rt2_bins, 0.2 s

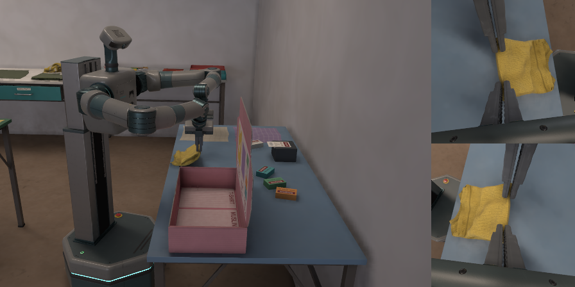R 526 -46 89, -12 42 -90, 96 28 0, 4. L 503 39 88, 7 -28 -96, -96 -27 1, 5. Base. Camera 1037 -1705 752, -24 91 -34, 97 26 3

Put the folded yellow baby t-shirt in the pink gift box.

0 128 128 129 127 127 128 255 128 128 130 128 128 128 246 128 128 128
